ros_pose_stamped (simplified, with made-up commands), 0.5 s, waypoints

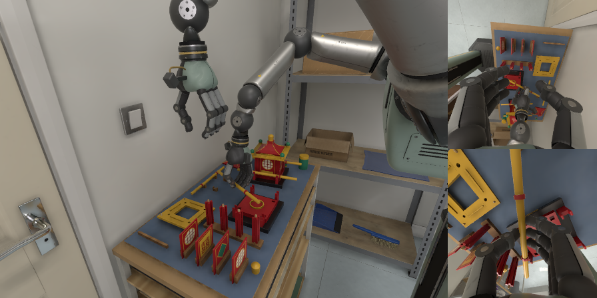R 532 36 117, 6 12 -99, -47 -87 -13, 7, tips 0 -12 144, 23 12 146, 0 12 146, -23 12 146. L 506 254 397, 0 0 -100, 100 0 0, 45, tips 0 32 145, 23 -30 147, 0 -30 147, -23 -30 147. Base. Camera 188 670 556, 48 -79 -39, -86 -51 -5
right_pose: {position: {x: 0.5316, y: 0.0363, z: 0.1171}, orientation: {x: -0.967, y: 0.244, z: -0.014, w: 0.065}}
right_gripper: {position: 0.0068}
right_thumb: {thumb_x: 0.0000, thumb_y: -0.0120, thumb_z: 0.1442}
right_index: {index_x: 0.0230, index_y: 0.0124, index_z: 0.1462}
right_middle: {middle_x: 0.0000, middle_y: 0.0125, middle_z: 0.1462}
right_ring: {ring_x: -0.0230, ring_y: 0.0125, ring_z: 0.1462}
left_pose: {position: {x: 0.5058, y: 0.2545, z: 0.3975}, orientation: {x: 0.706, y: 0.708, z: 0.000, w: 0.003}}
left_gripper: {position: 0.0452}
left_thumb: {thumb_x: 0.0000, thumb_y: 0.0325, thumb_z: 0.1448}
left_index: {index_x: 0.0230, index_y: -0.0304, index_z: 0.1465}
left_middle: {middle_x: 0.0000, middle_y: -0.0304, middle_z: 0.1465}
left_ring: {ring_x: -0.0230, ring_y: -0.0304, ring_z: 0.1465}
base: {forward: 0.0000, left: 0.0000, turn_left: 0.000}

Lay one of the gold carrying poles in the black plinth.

right_pose: {position: {x: 0.4604, y: 0.0952, z: 0.1045}, orientation: {x: -0.996, y: 0.008, z: 0.000, w: 0.087}}
right_gripper: {position: 0.0000}
right_thumb: {thumb_x: 0.0000, thumb_y: 0.0022, thumb_z: 0.1380}
right_index: {index_x: 0.0230, index_y: 0.0045, index_z: 0.1432}
right_middle: {middle_x: 0.0000, middle_y: 0.0045, middle_z: 0.1432}
right_ring: {ring_x: -0.0230, ring_y: 0.0046, ring_z: 0.1432}
left_pose: {position: {x: 0.5060, y: 0.2544, z: 0.3974}, orientation: {x: 0.706, y: 0.708, z: 0.000, w: 0.002}}
left_gripper: {position: 0.0454}
left_thumb: {thumb_x: 0.0000, thumb_y: 0.0318, thumb_z: 0.1445}
left_index: {index_x: 0.0230, index_y: -0.0308, index_z: 0.1466}
left_middle: {middle_x: 0.0000, middle_y: -0.0308, middle_z: 0.1466}
left_ring: {ring_x: -0.0230, ring_y: -0.0308, ring_z: 0.1466}
base: {forward: -0.0002, left: 0.0001, turn_left: 0.000}
